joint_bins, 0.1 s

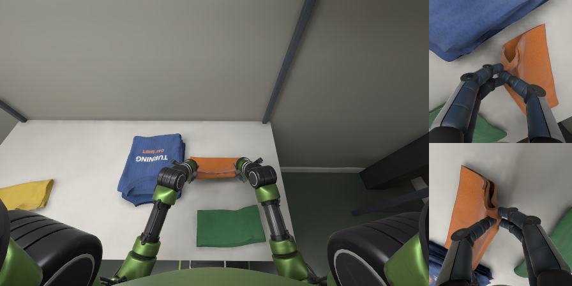R joints -13 -19 122 14 -56 156, 427 -125 879, 17 1 -99, -83 -53 -15, 0, tips 0 -13 145, 12 2 146, -12 3 146. L joints -17 -20 123 11 -55 160, 420 106 879, 17 -1 -98, 82 -55 15, 0, tips 0 6 144, 12 -3 147, -12 3 143. Torso joints 671. Base. Head 0 57. Camera 102 0 1663, 54 0 -84, 0 -100 0

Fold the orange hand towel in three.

128 128 128 128 128 128 0 128 128 128 128 128 128 128 128 128 128 128 128 128 128 128 0 128 128 128 128 128 128 128 128 128 128 128 128 128 128 128
